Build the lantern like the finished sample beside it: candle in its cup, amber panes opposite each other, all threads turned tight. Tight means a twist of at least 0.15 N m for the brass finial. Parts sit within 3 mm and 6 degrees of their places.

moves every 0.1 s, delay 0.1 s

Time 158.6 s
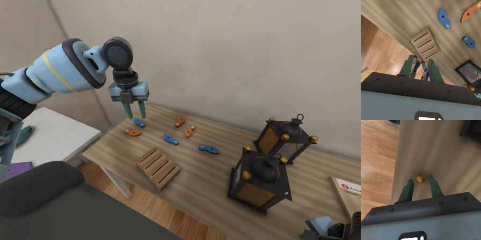C540 R606647259500600500488500599038e635537212 L459571340500600500600500505037e390538312 E523540

hold
hold
R500500500
hold
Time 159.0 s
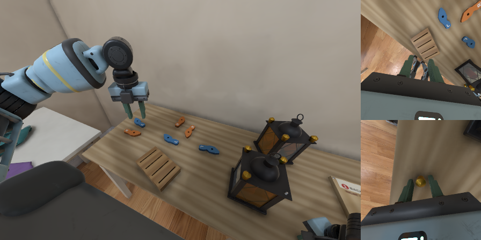C540 R606647259500600500488500599038e635538213 L459571340500600500600500505037e390538312 E523540

R500500500500500500462
hold
hold
hold
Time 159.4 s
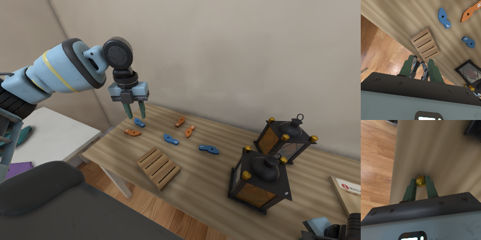C540 R606647259500600500488500599024e635538213 L459571340500600500600500505037e390538312 E523540

R500492501
R500478501e502492486
R496464505500490500500
R490455510500473500500
R486451515500459500500
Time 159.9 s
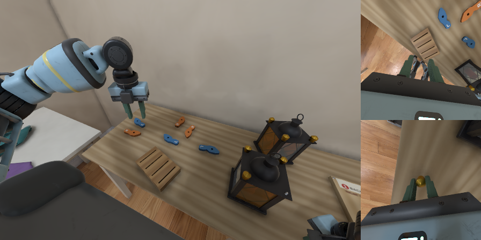C540 R605636260500600500477500597024e635531209 L459571340500600500600500505037e390538312 E523540

R485451517500452500500e493475504
R484452518500449500500e493476504
R484453518500448500500e492478506
R482455519499448500500e492479509
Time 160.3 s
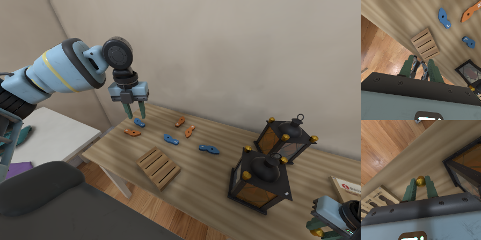C540 R598615267500600501419500559024e632520210 L459571339500600500600500505037e390538312 E523540

R479457523499447500500
R477461526500448501500
R476465528500450501500
R478478524500461500500
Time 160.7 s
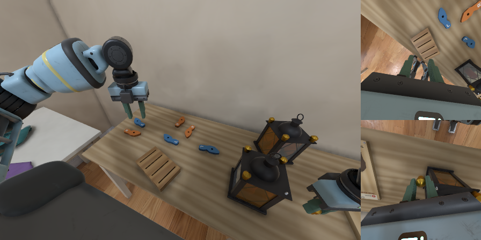C540 R589597277500600500401500486024e627512218 L459571339500600500600500505037e390538312 E523540

R484496517500479500500e493501521
R491506510500492500500e498507514
Re501506505
hold
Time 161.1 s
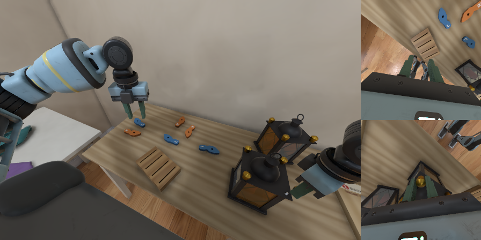C540 R583595283501600500409500458024e625513225 L459571339500600500600500505037e390538312 E523540

hold
hold
R499507504e502508504
R499513506e503515508
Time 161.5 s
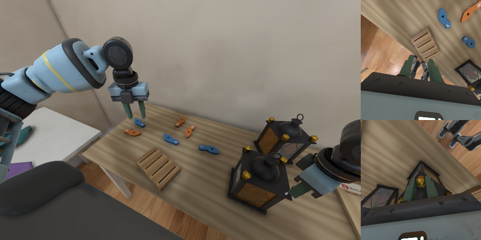C540 R583596284501600500409501458024e625514225 L459571340500600500600500505037e390538312 E523540

R499511504e502513507
R499503502 L500499500
R500503500
R500506500
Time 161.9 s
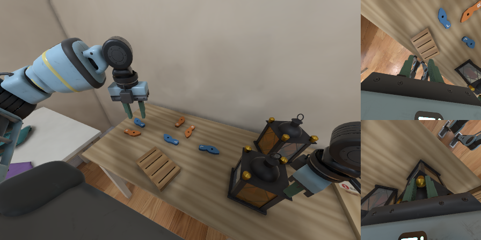C540 R583599285501600500409501458024e626518227 L459571339500600500600500505037e390538312 E523540

R500508500
R500508500
hold
R500503500
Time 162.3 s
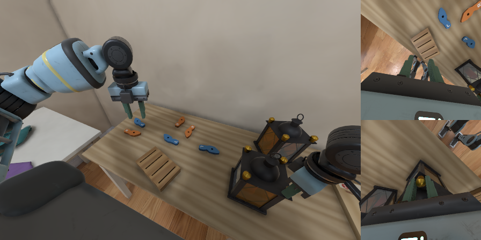C540 R583601285501600500409501458024e626519228 L459571339500600500600500505037e390538312 E523540

hold
hold
R500503500500524501500
R500503500500549500500
R499503500500559500500
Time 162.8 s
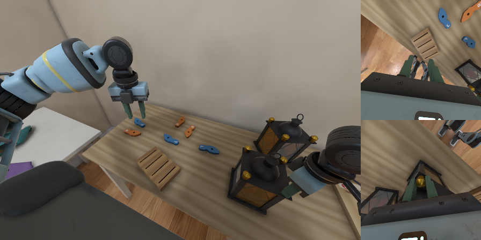C540 R583601285500600500402500481024e625517228 L459571340500600500600500505037e390538312 E523540

R499503500500560500500
R499502500500560500500e498496501
R499502500500560500500
R499502500500560500500
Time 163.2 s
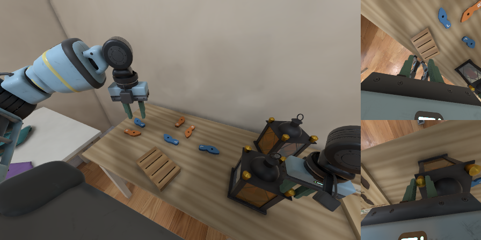C540 R583601285500600500422500563024e624515229 L459571339500600500600500505037e390538312 E523540

R499502501500560500500
R499502501500561499500
R499502501500561499500
R499502501500560500500
